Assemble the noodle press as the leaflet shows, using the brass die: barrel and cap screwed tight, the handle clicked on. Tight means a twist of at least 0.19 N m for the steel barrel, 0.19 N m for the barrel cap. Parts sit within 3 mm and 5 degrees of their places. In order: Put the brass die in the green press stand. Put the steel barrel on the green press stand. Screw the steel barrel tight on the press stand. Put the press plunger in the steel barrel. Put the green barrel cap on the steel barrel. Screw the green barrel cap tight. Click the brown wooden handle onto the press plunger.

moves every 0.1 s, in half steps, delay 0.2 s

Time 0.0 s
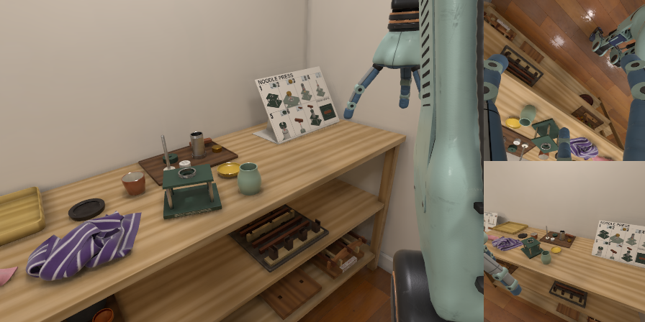C526 R572546388499600499434499425143t500418647i571541647m429541647e538466311

hold
R500494500
R500482500e500482500
R500466500e502462500
R497452504e502450500
R497446504e502450498
R498448502e502450498
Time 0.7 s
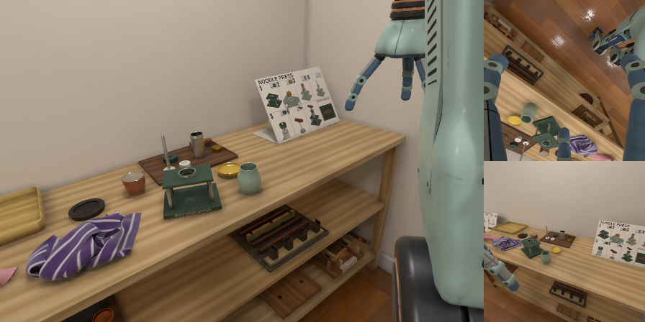C526 R572541388499600500434499425143t500418647i571541647m429541647e538462310

R500456500502500502500e502450498
R500460500e504452499
R500462500500500500500e504454501
R500470500e504456501
R502482498498500498500e505460503
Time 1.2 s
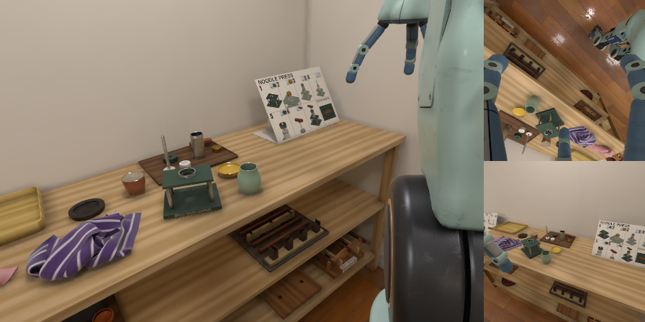C526 R572527389498600500434499425143t500418647i571541647m429541647e539449310

hold
R502502498
R503504496
hold
hold
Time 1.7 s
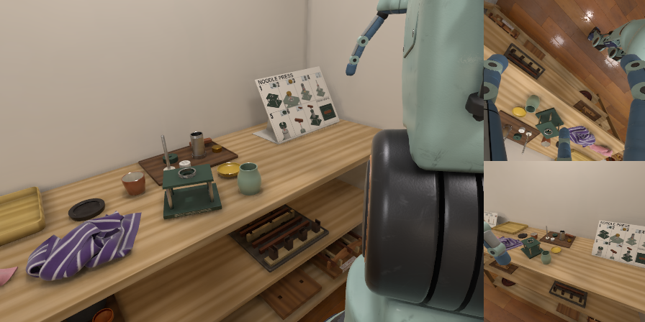C526 R572525389499600499434499424143t500418647i571541647m429541647e540441311

hold
B503497500
B506493499
B510489499
B513486498
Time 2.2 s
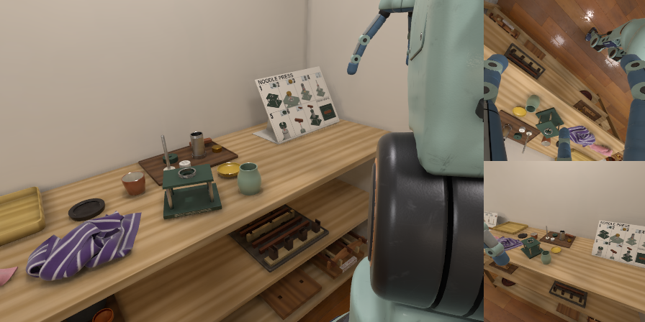C526 R572524389499600500434499425143t500418647i571541647m429541647e540441311

B516482498
B519478497
B522476497
B525473497
B528470497
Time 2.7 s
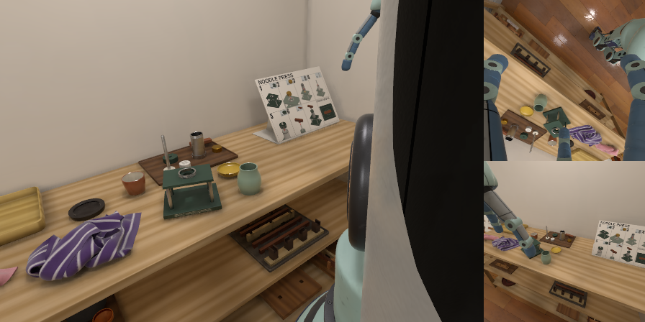C526 R573524401499600500434499425143t500418647i571541647m429541647e540441322

B530467496
B531466496
B532464496
B533463496
B533462495
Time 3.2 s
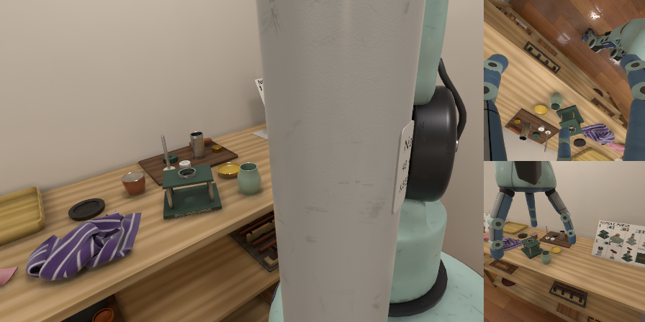C526 R574524424499600500433499426143t500418647i571541647m429541647e540441345

B534462495
B534462496
B534462496
B534463496
B533464496
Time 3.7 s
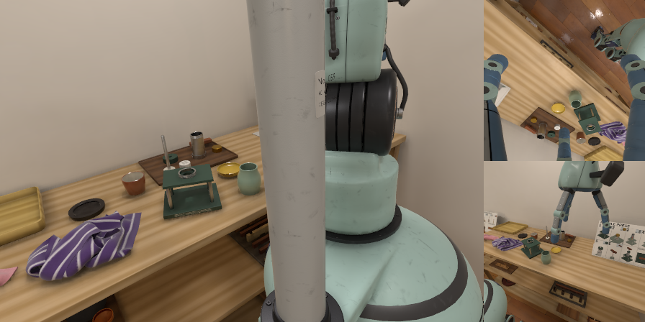C526 R576524452499600500432499427143t500418647i571541647m429541647e541441373

B531466496
B529467496
B527469496
B525472496
B523475497
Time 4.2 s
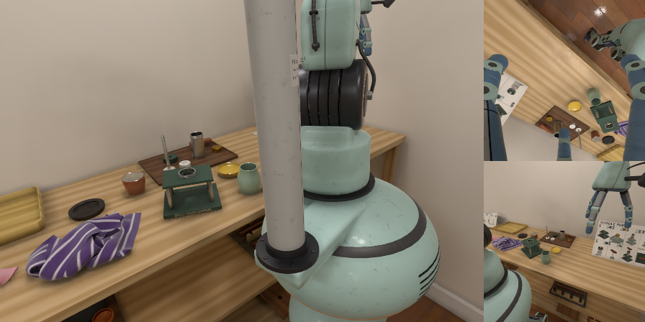C526 R578524477499600500430499428143t500418647i571541647m429541647e542441399

B520478498
B517481498
B513485498
B510489499
B507493499
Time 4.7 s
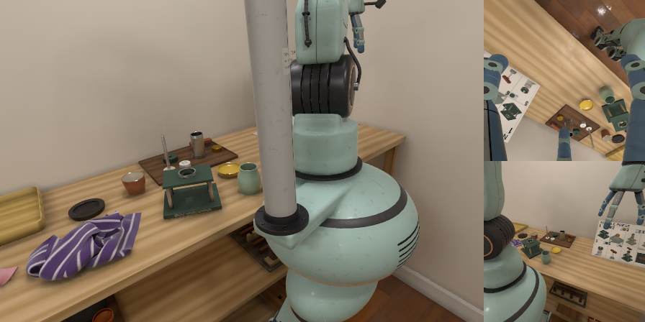C526 R580524493499600500430499429143t500418647i571541647m429541647e543441416

hold
hold
hold
hold
hold
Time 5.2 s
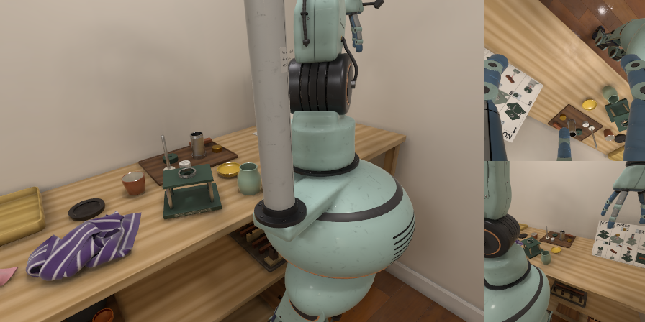C526 R580524496499600500429499429143t500418647i571541647m429541647e543441421

R481512508t500502500i498499500m502499500
R460524513t500512500i490494500m510494500
R437538518i490494500m510494500
R424550522500498500500t500510499i491495499m509495499
R414560527t500507499i491495499m509495499
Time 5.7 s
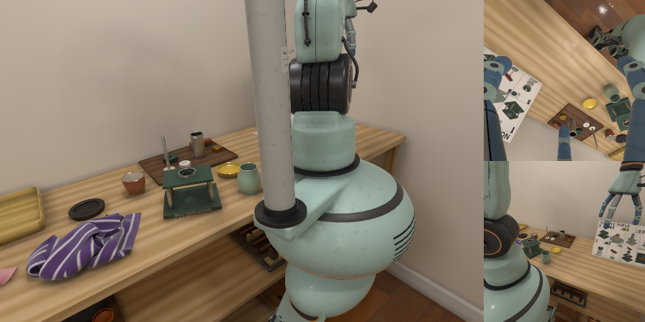C526 R574528498499600499429499429132t500426647i564537647m436537647e542441421

R409562528502498500500t500505500i490495500m510495500
R408562528t500505500i489494500m511494500
R408562526502498502500t500506500i489494500m511494500
R408564528t500508500i490494500m510494500
R408564528500498502500t500509500i496497500m504497500
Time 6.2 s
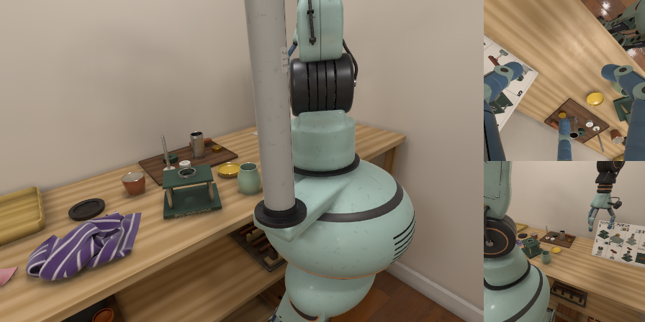C526 R550544505500600499431500428102t500437646i549529647m451529647e539443427

R406564528t500509500i496497500m504497500
R408562528502498502500t500509500i496498500m504498500
R408564528502496502500t500508500
R408564528t500502500i493496499m507496499
R406564528502498500500t500510499i484491497m516491497
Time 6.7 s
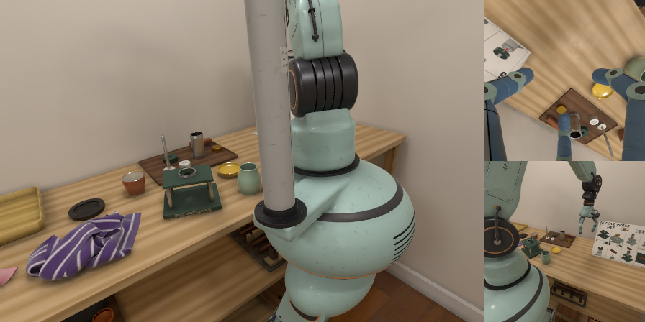C526 R525562512500600499432499427080t500451646i540523647m460523647e532448440

R408562528502498500500t500504500i496497500m504497500
R408562528502498502500t500501500i505503501m495503501
R405564530502498502500
R408564528
R408564528502498502500
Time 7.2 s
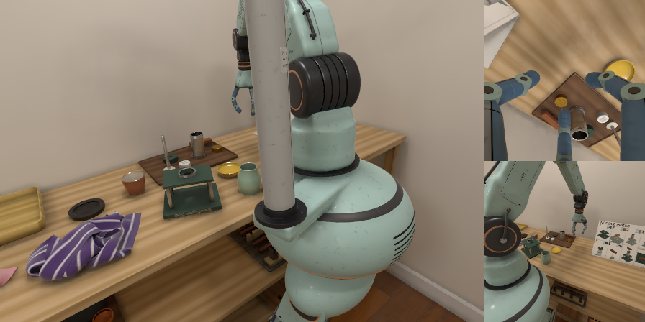C526 R500579519500600499434500425067t500456646i535520646m465520646e520459455

R407564530502498502500
R407564530
R416562527502498502500
R426558523
R445550517
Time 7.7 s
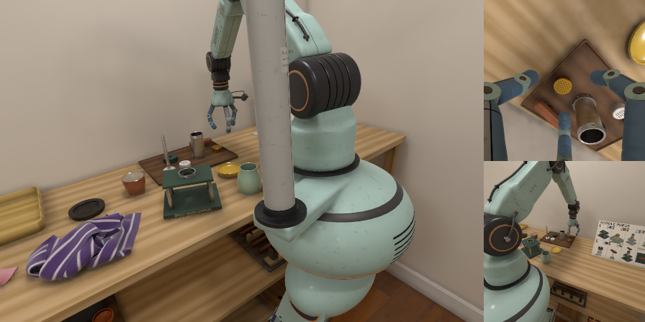C526 R475596527501600499435500424073t500455646i538522647m462522647e505476466

R466540512
R483522506
hold
R502500502500500500500
hold
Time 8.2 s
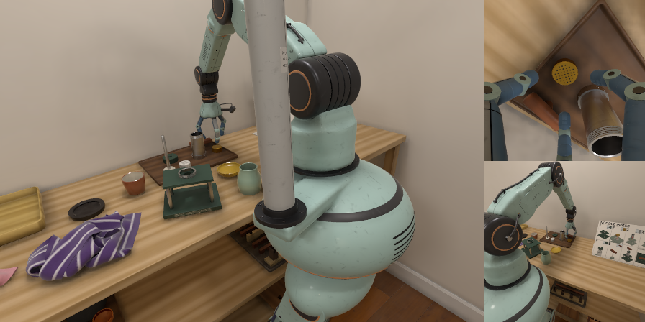C526 R464607530500600500435500424073t500455646i538522647m462522647e497489471

hold
R504522499
R508546497
R508554499
R504544501
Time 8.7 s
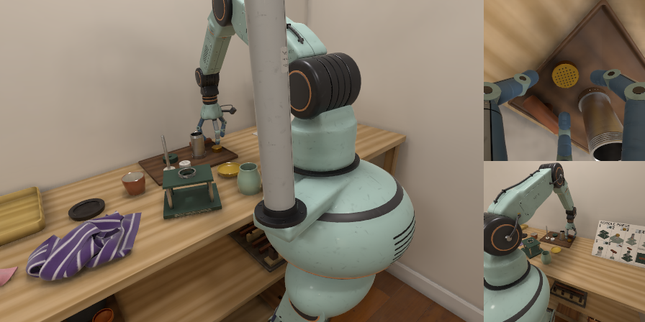C526 R465610529500600499435500424073t500455646i538522647m462522647e497490472

R502526498
R500508498
hold
hold
Rt500505500i496497500m504497500
hold
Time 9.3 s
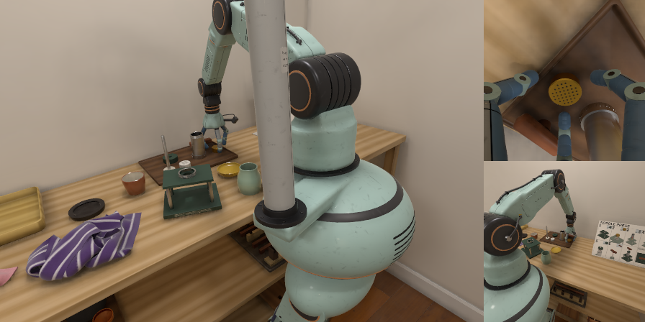C526 R466618529500600500435500424073t500455646i538522647m462522647e496495474

Rt500505500i496497500m504497500
Rt500505500i496498500m504498500
Rt500505500i495498500m505498500
Rt500505500i495498500m505498500
Rt500504500i496498500m504498500
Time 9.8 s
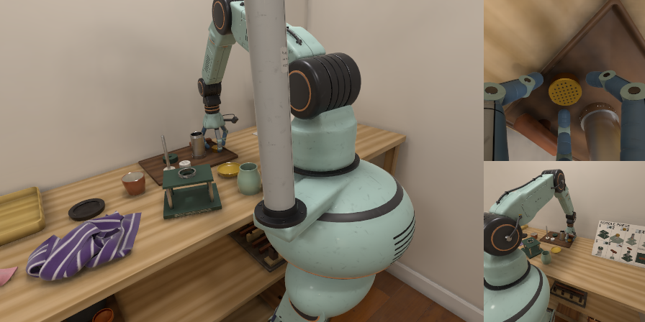C526 R466618529500600500435500424061t500462646i534519647m466519647e496495474

Rt500504500i496497500m504497500
Rt500504500i496497500m504497500
Rt500504500i496497500m504497500
Rt500504500i496498500m504498500
Rt500504500i496498500m504498500
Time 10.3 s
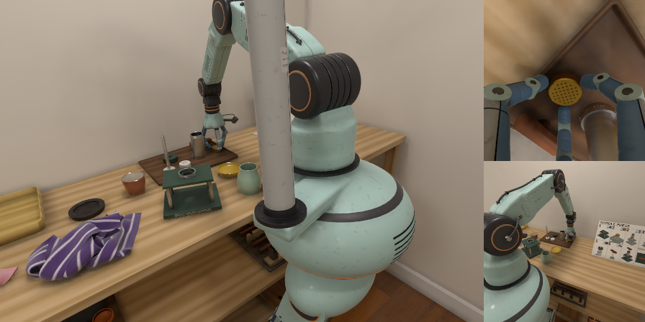C526 R466618529500600500435500424046t500469646i527515647m473515647e496495474

Rt500504500i496498500m504498500
Rt500504500i499500500m504498500
Rt500502499i496498498m504498498
Rt500508497i487493495m512493495
Rt500512495i483490492m516491492
hold
Rm515492493
hold
R500498500
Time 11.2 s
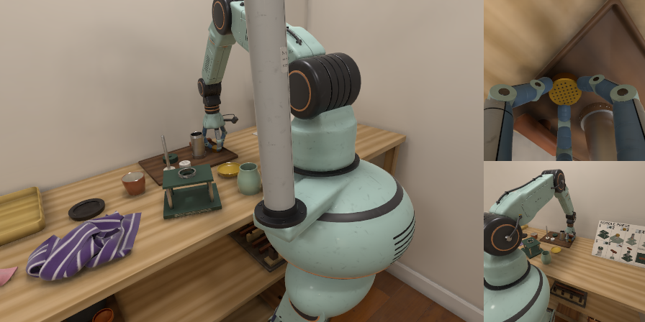C526 R466618529500600500435500424036t500475646i523513646m478512646e496495474

R500494500
R500486500
R500476500
R500464500500498500500
R500446500500496500500i483491493m516492493
R500438500500494500500t500513494i481489491m518490491
R502442498500494500500t500515494i479488490m520489490
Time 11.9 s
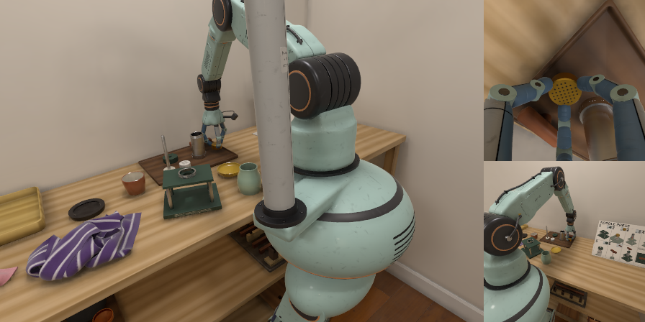C526 R466613529500600500436500423036t500475646i523513646m478512646e497492473

R502458500500496500500t500516493i478488489m521489489
R500480500
hold
hold
hold
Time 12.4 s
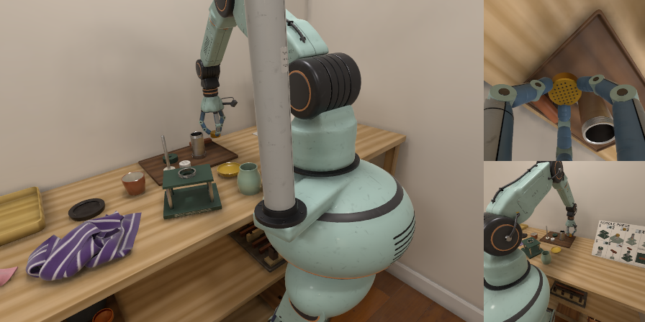C526 R466601529500600500439500421035t500475646i523513646m478512646e499484469

hold
R499476494500496500500
R498452484500494500500
R494444453500490500500
R490448420498486500500
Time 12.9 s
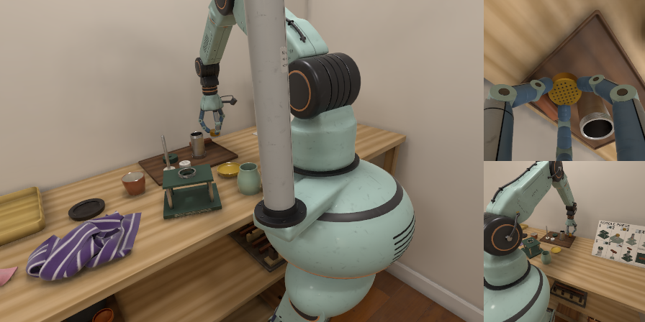C526 R465598529500600500440500420035t500475646i523513646m478512646e499483469

R485460397498482500500
R483472385500478500500
R481480383500476498500
R482480381498476498500
R483482381498476500500
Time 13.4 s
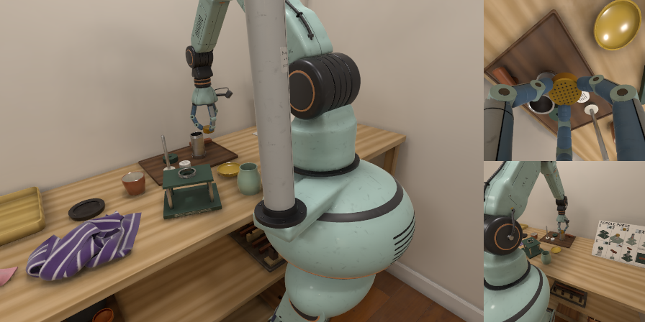C526 R462587504500600501454500411035t500475646i523513646m478512646e500467454

R484484379498476500500
R484486377498476500500
R482490379498476500500
R482498379498478500500
R482506381496480499500
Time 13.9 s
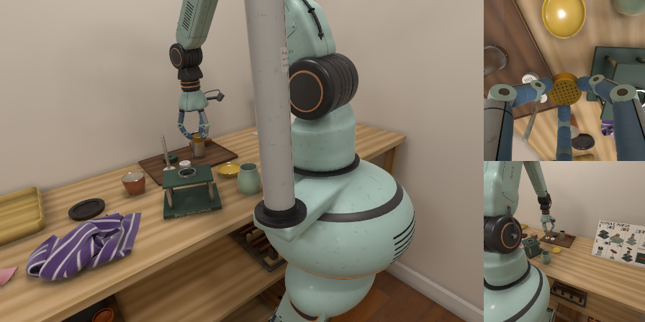C526 R458583471500600501475501403035t500475646i523513646m478512646e501455435

R483514387496482499500
R485520397498486500500
R490524424
R492526451498498502500
R495518477
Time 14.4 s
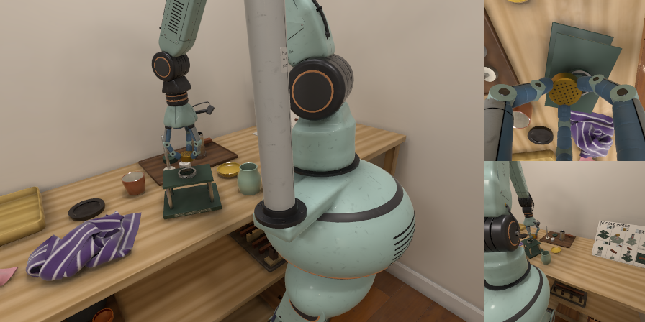C526 R454586441501600501491501400035t500475646i523513646m478512646e498451422

hold
hold
hold
R500504500
R502510500
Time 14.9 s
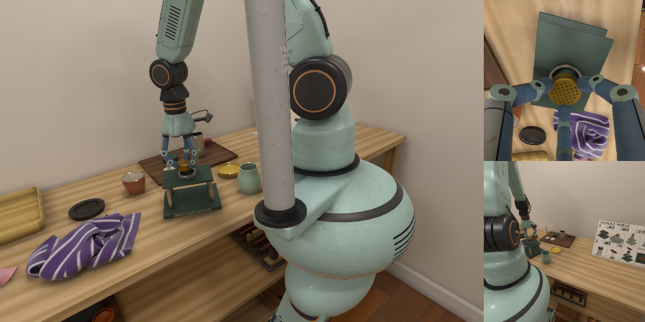C526 R454589437500600500491500400035t500475646i523513646m478512646e496452421

R502514500
R500512500
R500510500
R500510500
R500510500
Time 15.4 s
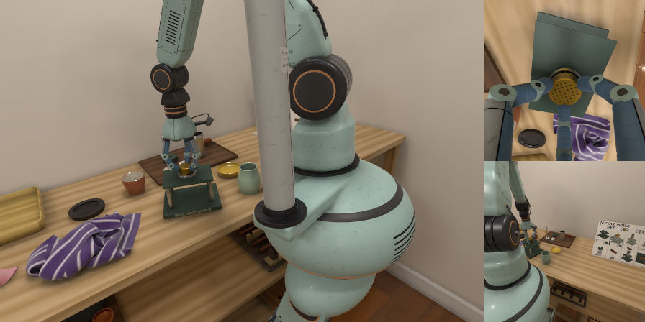C526 R454592437500600500491500400035t500475646i523513646m478512646e494453422

R500510500
hold
hold
R500500500
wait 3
Rt500508497i489494496m511495496
R500498500t500499500i499500500m501500500
R500496500t500498500i502501500m498501500
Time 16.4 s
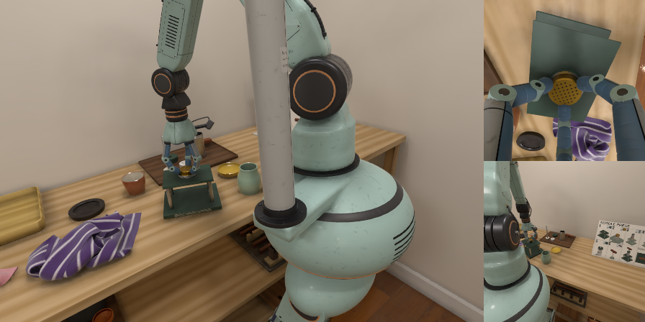C526 R454594437500600500491500400035t500475646i523513646m478512646e492455423

R500496500t500496500i503502500m497502500
R500496500t500490500i508505500m491505500
Rt500483500i515509500m485509500
Ri512507500
Rt500492500
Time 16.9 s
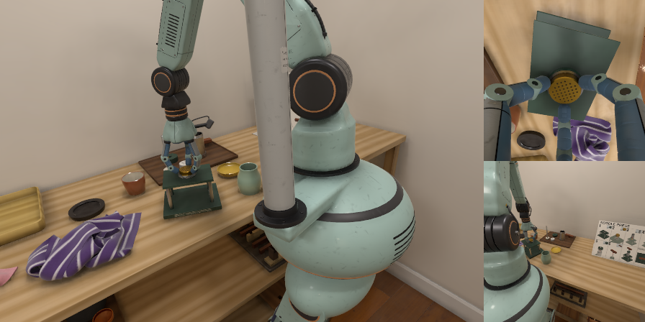C526 R454593437500600500491500400045t500469646i527515647m474515646e492454422

hold
R501494508t500497501i502502500m497501500
R499482526500498500500m498501500
R497476552500496500500
R495480580500494500500i501500500
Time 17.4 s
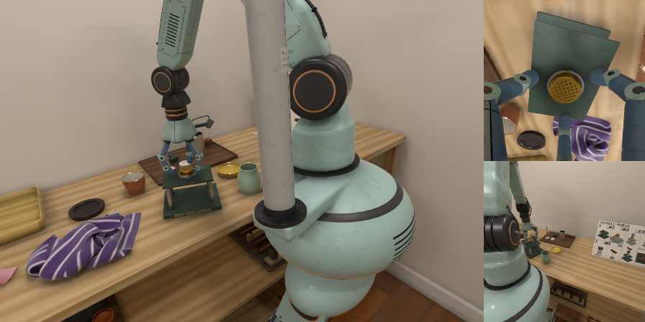C526 R454593438500600500491500400074t500455646i539522647m461522646e493454422

R495486602500492498500
R495492612502490498500
R495494614502488500500
R495492616502488500500
R494492618502488500500
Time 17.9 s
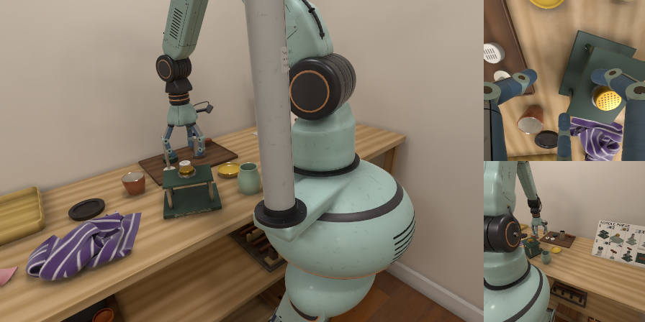C526 R452588460501600499498499400077t500453647i540523647m460523646e495456431

R495494616502486500500
R495494616502488500500
R493494614502490500500
R493496612502490500500
R494498606502490500500
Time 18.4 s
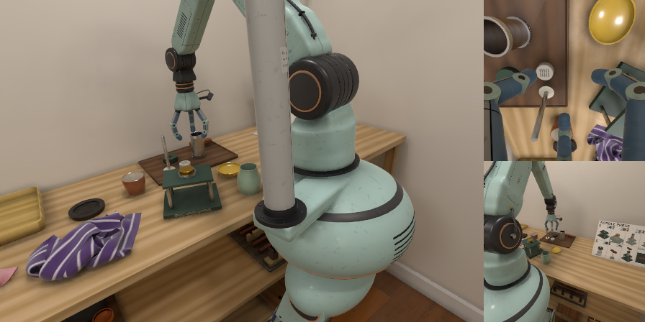C526 R450586492500600499510499400077t500453647i540523647m460523646e494464446

R496504588
R498512562502498500500
R498514534
R498506514
hold
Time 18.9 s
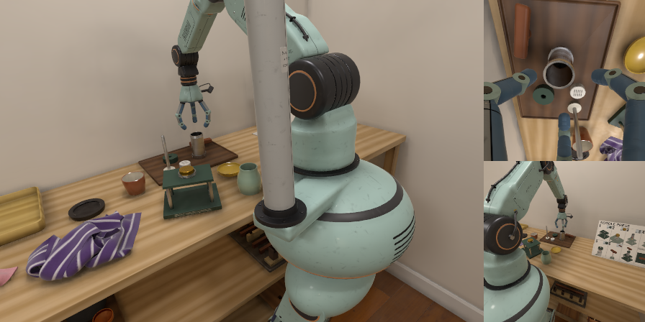C526 R449587517500600499517499401077t500453647i540523647m460523646e493477459

hold
hold
hold
R498518498
R497538496
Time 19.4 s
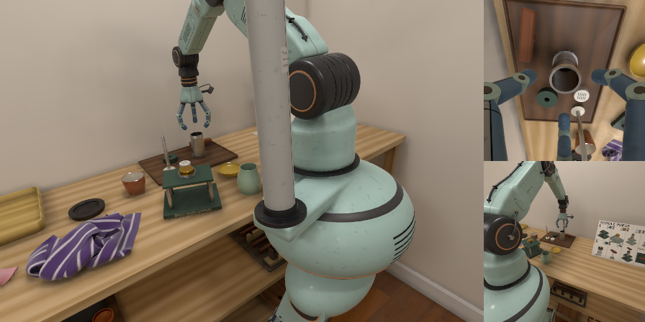C526 R449588519500600500517500401077t500453647i540523647m460523646e493478460

R497552496
R498552498
R500546498
R500534500
R500518500
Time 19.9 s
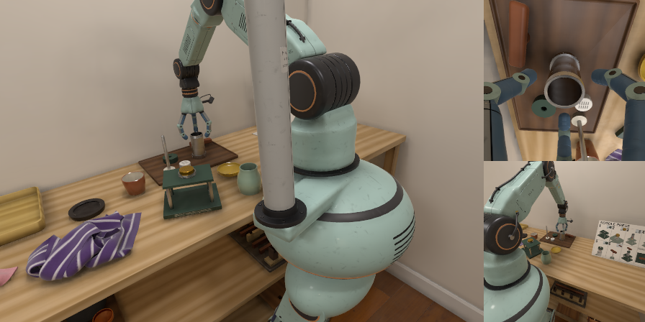C526 R448599518500600500516500401077t500453647i540523647m460523646e490483463

R500506500
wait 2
Rt500505499i496498500m504498500
hold
Rt500505500i496498500m504498500
Rt500505500i496498500m504498500
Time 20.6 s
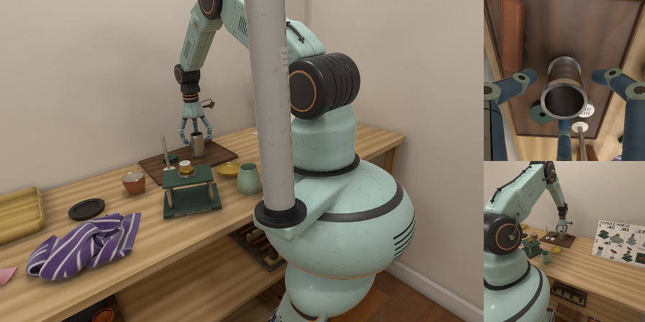C526 R448602518500600500517500401076t500454647i540523647m460523646e489485464

Rt500504500i496498500m504498500
Rt500505500i496497500m504498500
Rt500505500i495497500m504498500
Rt500505500i495497500m504498500
Rt500505500i495498500m504497500
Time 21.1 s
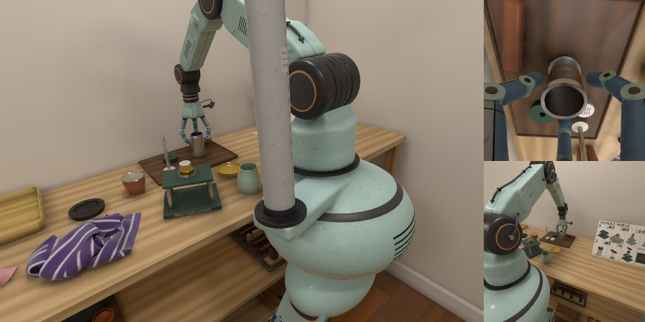C526 R448602518500600500517500401061t500462646i534519647m466520646e489485464

Rt500504500i495498500m504497500
Rt500499500i495497500m504498500
Rt500499500i500499500m504498500
Rt500502500i498499499m501500500
Rt500511497i488493495m511494496
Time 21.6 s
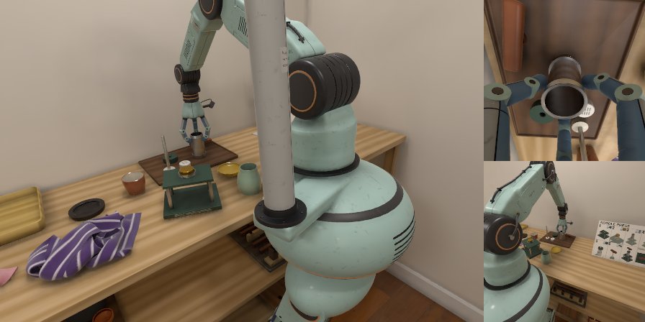C526 R448602518500600500517500401050t500466647i528516647m472516647e489485464

Rt500519494i477487490m521488491
R500498500t500523491i472484485m527485486
R500492500
R499482494i473484486
R500472488500498500500
R501460476500494500500
R503450464500490500500
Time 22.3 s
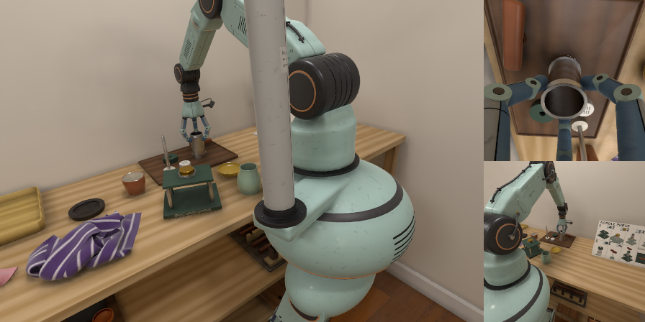C526 R448601518500600500516500401046t500469646i526516646m474515646e490484463

R503452460500488500500i475486487m524482486
R503464464500488498500
R503478478498492498500i475488488m523480487
hold
Rm523479487
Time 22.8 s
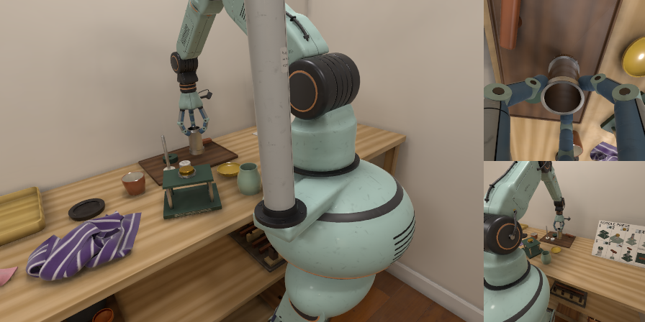C526 R449591509500600501525501403045t500469646i525514646m475518646e492474456

hold
R501496496
R501488480500496500500
R501478460500492502500
R504470436500484502500
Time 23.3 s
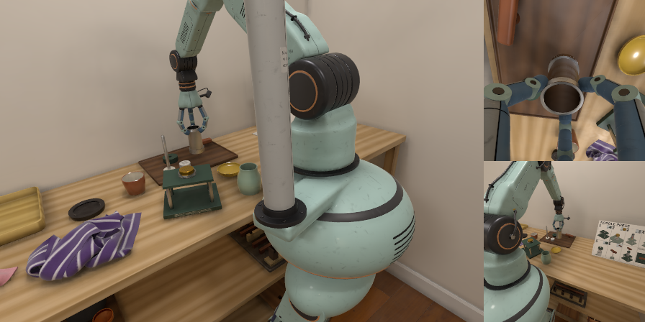C526 R449590508500600500526499404045t500469646i523514646m473517647e492473455

R507464418500478500500i478487489m524479486
R506460406500472500500
R507458400500468500500
R507458398500466500500
R508458396500464500500
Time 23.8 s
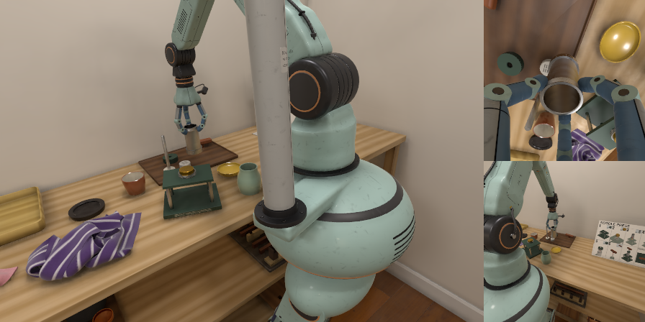C526 R450582490499600500542500409045t500468646i523514646m473516647e496461443

R507458398498464500500
R508456396498464500500
R508458396498464500500
R509462398498468500500t500523490i480488489m525479485
R507472404498474500500
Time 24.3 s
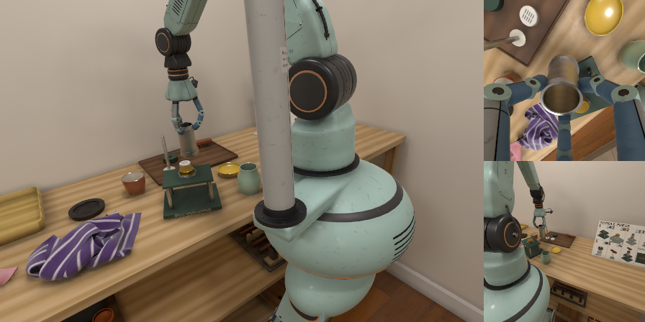C526 R452571462499600501570501428045t500468646i522514646m472516647e505449425

R505486414498478500500
R504508440498486500500i481488490
R502524470
R499520490
hold
